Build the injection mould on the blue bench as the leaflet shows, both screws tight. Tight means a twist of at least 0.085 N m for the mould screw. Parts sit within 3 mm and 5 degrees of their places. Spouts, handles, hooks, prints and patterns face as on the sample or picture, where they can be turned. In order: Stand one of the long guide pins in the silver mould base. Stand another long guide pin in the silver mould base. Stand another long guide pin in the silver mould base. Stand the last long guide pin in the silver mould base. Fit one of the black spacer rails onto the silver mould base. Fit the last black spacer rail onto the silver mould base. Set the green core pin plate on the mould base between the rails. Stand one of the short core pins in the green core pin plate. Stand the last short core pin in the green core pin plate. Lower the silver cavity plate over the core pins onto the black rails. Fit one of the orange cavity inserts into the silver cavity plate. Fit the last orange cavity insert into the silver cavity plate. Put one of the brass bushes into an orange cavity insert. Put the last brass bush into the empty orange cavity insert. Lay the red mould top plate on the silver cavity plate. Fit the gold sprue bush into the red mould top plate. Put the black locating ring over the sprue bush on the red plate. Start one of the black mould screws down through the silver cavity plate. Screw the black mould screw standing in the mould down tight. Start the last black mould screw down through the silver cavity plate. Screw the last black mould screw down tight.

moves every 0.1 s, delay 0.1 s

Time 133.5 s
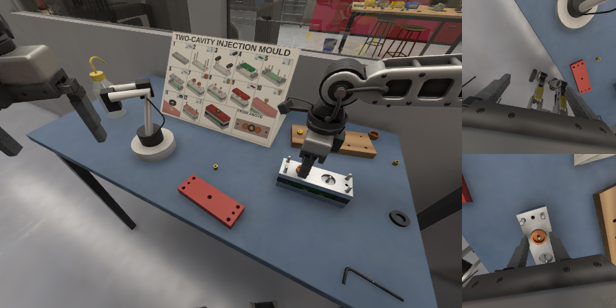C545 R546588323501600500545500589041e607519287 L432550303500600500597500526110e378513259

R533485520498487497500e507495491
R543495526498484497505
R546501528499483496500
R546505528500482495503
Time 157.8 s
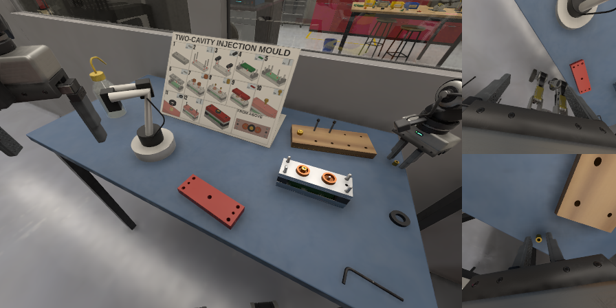C545 R624603340501600500469500595017e621530270 L432550303500600500597500526110e378513259

hold
R500496500
R500490500
R496480499
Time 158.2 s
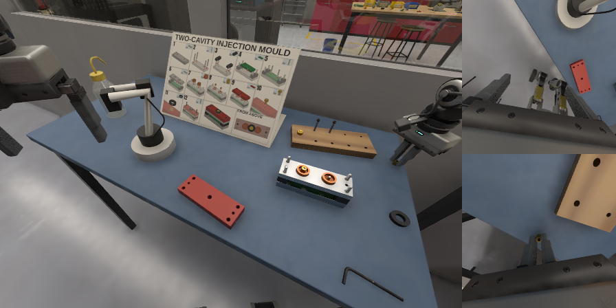C545 R624602340500600500469500595011e621530270 L432550303500600500597500526110e378513259

R490471496
R479470492
R465477486
R455483483
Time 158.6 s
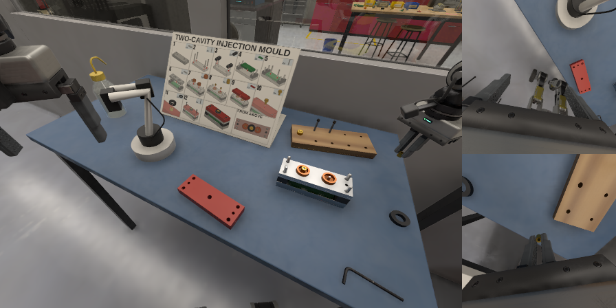C545 R617591338501600501469500595011e622527267 L432550303500600500597500526110e378513259

R451487481
R450489481e501495496
R450490481e499494501
R450490481e498495504
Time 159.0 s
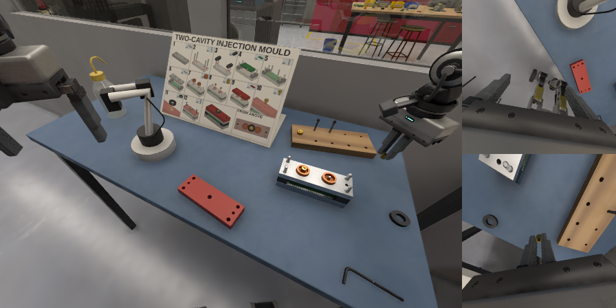C545 R596585330501600501469500595011e624526263 L432550303500600500597500526110e378513259

R450490481e496494508
R451490481499500501500e494491511
R451489481
R454493483
